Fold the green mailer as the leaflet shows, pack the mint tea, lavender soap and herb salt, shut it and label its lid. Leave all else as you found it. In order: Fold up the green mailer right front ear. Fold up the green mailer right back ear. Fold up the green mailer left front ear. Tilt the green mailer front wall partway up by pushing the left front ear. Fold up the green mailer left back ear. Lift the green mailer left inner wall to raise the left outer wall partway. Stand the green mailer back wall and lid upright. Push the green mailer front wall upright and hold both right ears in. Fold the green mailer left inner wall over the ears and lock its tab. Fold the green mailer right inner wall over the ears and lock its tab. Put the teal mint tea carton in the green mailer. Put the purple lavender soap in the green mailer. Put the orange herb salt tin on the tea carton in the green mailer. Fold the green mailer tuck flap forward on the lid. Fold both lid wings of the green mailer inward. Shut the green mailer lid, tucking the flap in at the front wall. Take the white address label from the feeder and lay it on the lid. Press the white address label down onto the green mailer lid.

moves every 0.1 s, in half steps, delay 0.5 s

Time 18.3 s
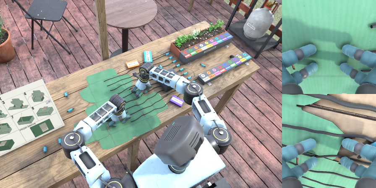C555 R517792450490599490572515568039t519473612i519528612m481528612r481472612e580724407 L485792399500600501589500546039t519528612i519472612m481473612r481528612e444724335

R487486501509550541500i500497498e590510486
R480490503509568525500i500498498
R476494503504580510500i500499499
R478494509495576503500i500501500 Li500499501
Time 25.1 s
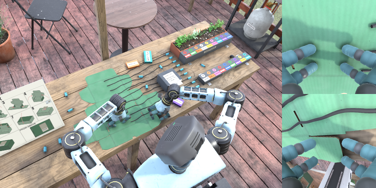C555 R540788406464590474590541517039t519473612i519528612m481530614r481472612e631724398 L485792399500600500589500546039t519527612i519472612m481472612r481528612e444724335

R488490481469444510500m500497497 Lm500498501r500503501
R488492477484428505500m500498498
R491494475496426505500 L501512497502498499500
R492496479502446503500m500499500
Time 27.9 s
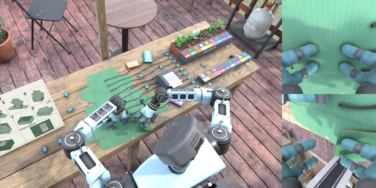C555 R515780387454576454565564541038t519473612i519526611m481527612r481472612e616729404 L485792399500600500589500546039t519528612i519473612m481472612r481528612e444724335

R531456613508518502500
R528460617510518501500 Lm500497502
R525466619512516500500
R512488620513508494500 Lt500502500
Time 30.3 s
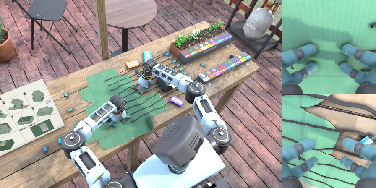C555 R519788452486598486571520567039t519473612i519528612m481527612r481472612e583723407 L485792399500600500588500547039t519528612i519472612m481472612r481528612e444724335

R498480497495502555500i500499499
R498482497500504542500 Lm500498502
Ri500497498
R496494498501500509500 Lt500501500i500498501
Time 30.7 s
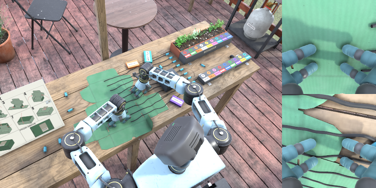C555 R517792450488599490573516567040t519473612i519528613m481527612r481472612e581724407 L485792399500600500588500547039t519528612i519472612m481472612r481528612e444724335

Ri500497497 Lt500499500
Lt500499500
Ri500497497 L501512497t500499500
Lt500501500
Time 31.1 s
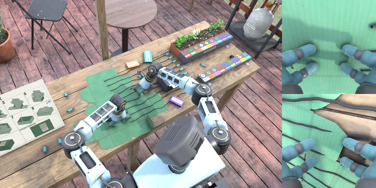C555 R516789450461591484566539565041t519473612i519530614m481527612r481472612e594727408 L485792399500600500588500547040t519528612i519472613m481472612r481528612e444724335

Lt500501500
R496498493502500515500
R494490494509502537500i500498498 Li500498500m500499501
R490488495514520545500 Lr500503501
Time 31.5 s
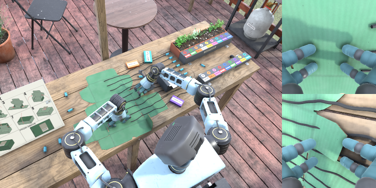C555 R516788450457589485564542564040t519473612i519528613m481527612r481472612e596728408 L485792399500600500588500547039t519527612i519472612m481472612r481528612e444724335

R487488501514550538500i500499500 Li500499500
R482492504507572522500i500501501
R478494507496582509500
R481494507493566504500i500502501
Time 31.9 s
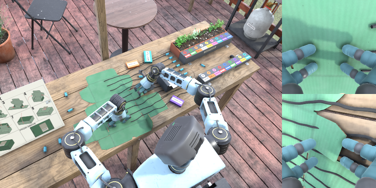C555 R516788450456588485564543564039t519473612i519528612m481527612r481472612e597728408 L485792399500600500588500547040t519528612i519472612m481472612r481528612e444724335

R487496506494540501500i500501501
Lm500499501
hold
hold
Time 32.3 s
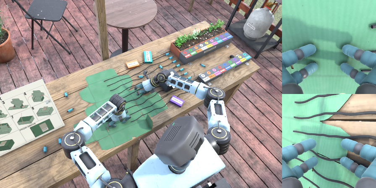C555 R513786451437577505568552553037t519473612i519526611m481527612r481472612e611731405 L485792399500600500588500547040t519528612i519472612m481472612r481528612e444724335

R502500499501498497500
R507502500499486487500 L502518499r500502501
R513506501493472474500 L502522499
R515506502490462466500
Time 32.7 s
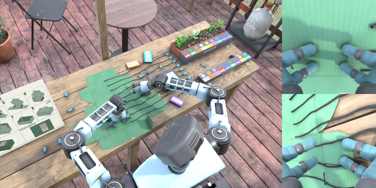C555 R511785452439577521579554529039t519473612i519528612m481527612r481472612e611729406 L485792399500600500588500547040t519528612i519472612m481472612r481528612e444724335

R515508502488458462500 Lm500499501
R515508502490456461500
R515510502490456461500
R517504501488454462500
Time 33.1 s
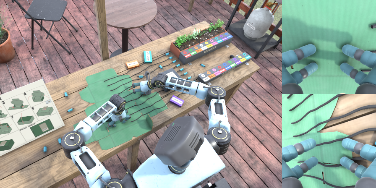C555 R512785452442579518580551532039t519473612i519528612m481527612r481472612e610728406 L485792399500600500588500547039t519528612i519472612m481472612r481528612e444724335

R517504501488454462500
R512518500494466461500
R503536498503482463500
R489530493506494472500
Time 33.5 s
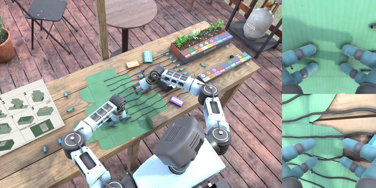C555 R515787452459591500579536550039t519473612i519528612m481527612r481472612e601726408 L485792399500600500588500547039t519528612i519472612m481472612r481528612e444724336

R476512489506498487500
R482494490494500509500 Li500498501
R493488497483500529500 Lt500501501m500498502
R497484499484500553500
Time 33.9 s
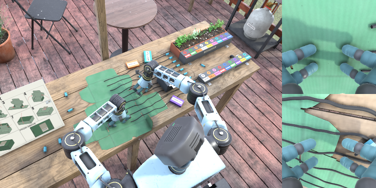C555 R518789452482598488571522567039t519473612i519528612m481527612r481472612e586725408 L485792399500600500588500547039t519527612i519472612m481472612r481528612e444724336

R497480499494502563500 Lr500503502
R494480499504508559500i500498498
R493484497507514545500i500497497
R491490496506520532500
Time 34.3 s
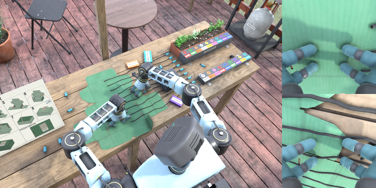C555 R516791450487598488571518568040t519473612i519529613m481527612r481472612e578725406 L485792399500600500588500547039t519527612i519473612m481473612r481528612e444724336

R489496497503524520500i500497497e543504494
R487498499500526512500i500497497 Lt500502501
R487502499497526507500 Lr500504502
R489502497496522505500 Li500497502m500498503
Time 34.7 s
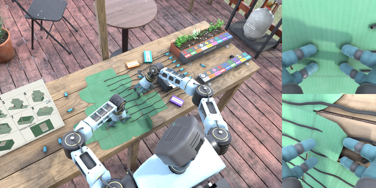C555 R515788450455588485563543565041t519473612i519530614m481527612r481472612e594729408 L485792399500600500588500547038t519527612i519473612m481473612r481527612e444724335

R489500497495518503500
R492500498497510502500
R493502497 Lm500497503r500504503
Lt500503502
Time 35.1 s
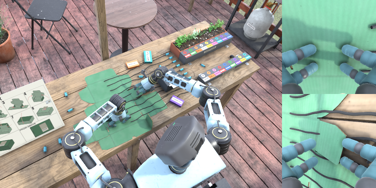C555 R514787451443582495566549557039t519473612i519528612m481527612r481472612e603730407 L485792399500600500588500547038t519527612i519473612m481473612r481527612e444724335

Ri500500501
hold
R493502497498502501500i500501501
R495502503499518503500 Lr500505503
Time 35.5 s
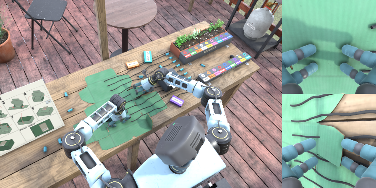C555 R513786451441581499570552549037t519473612i519526611m481528612r481472612e605730406 L485792399500600500588500547038t519527612i519472612m481473612r481527612e444724336

R495500510498534504500i500501501
R492498514495548503500
R488494515493552504500
R483494511496544505500
